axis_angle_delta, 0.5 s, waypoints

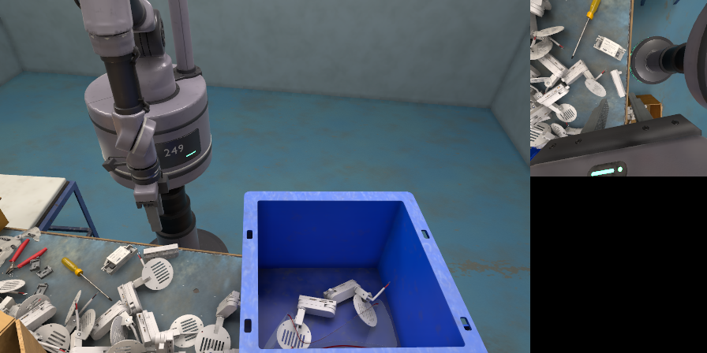R 307 -147 160, -1 1 -100, -86 50 1, 45. Camera 972 -331 860, -59 47 -65, 61 79 2

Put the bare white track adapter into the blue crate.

position: 0.0 -0.5 -6.9; rotation: -0.02 -0.05 1.00 6.9
